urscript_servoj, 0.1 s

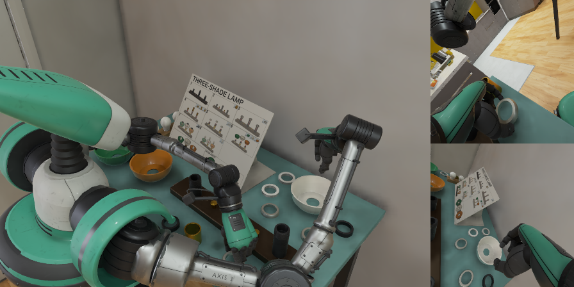R joints 72 58 -22 88 92 -92 -23, 540 -334 271, 10 11 -99, 70 70 15, 15, tips 15 26 124, 16 68 126, 7 44 74, -10 40 66, -21 39 59. L joints 88 -7 -86 85 94 -60 -27, 298 -265 51, 0 -1 -100, 41 91 0, 37, tips 15 -9 124, 15 -79 126, 7 -44 67, -10 -41 59, -22 -41 54. Torso joints 225. Base. Camera -140 -652 823, 57 59 -57, 71 -70 -1
servoj([1.2560, 1.0196, -0.3809, 1.5274, 1.6031, -1.6100, -0.4069]) # right
rq_move(216) # right
set_thumb([0.015, 0.026, 0.124]) # right
set_index([0.016, 0.068, 0.126]) # right
set_middle([0.007, 0.044, 0.074]) # right
set_ring([-0.010, 0.040, 0.066]) # right
set_little([-0.021, 0.039, 0.059]) # right
servoj([1.5280, -0.1303, -1.5095, 1.4774, 1.6493, -1.0418, -0.4708]) # left
rq_move(156) # left
set_thumb([0.015, -0.009, 0.124]) # left
set_index([0.015, -0.079, 0.126]) # left
set_middle([0.007, -0.044, 0.067]) # left
set_ring([-0.010, -0.041, 0.059]) # left
set_little([-0.022, -0.041, 0.054]) # left
set_torso([0.225])
set_base([0.000, 0.000, 0.0000])

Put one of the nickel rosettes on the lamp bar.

rq_move(215) # right
set_ring([-0.010, 0.041, 0.066]) # right
set_little([-0.022, 0.039, 0.059]) # right
servoj([1.6214, -0.0478, -1.4957, 1.5797, 1.6154, -1.0142, -0.2405]) # left
rq_move(194) # left
set_thumb([0.015, -0.014, 0.124]) # left
set_index([0.015, -0.074, 0.125]) # left
set_middle([0.007, -0.044, 0.068]) # left
set_little([-0.021, -0.041, 0.054]) # left
set_base([0.000, 0.000, -0.0001])
